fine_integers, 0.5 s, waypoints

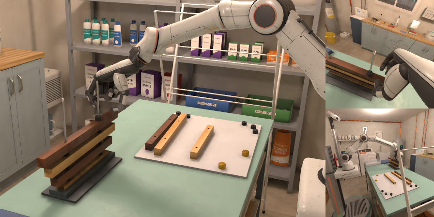R 840 -83 184, 2 34 -94, 100 -4 1, 22, tips 24 35 156, 24 95 157, 9 62 100, -14 57 87, -31 56 80. Base. Camera 221 1047 664, 32 -88 -34, -94 -35 2
83959,-8326,18410,-20759,-20012,-3712,2194,2390,3510,15581,2438,9468,15676,924,6200,10020,-1408,5704,8744,-3061,5627,8026,0,0,0

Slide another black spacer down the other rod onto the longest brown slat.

78128,-24455,15699,-23054,-17673,-4123,1891,2433,3845,15441,2440,9481,15672,923,6210,10441,-1411,5753,9328,-3011,5553,8464,-1,5,2
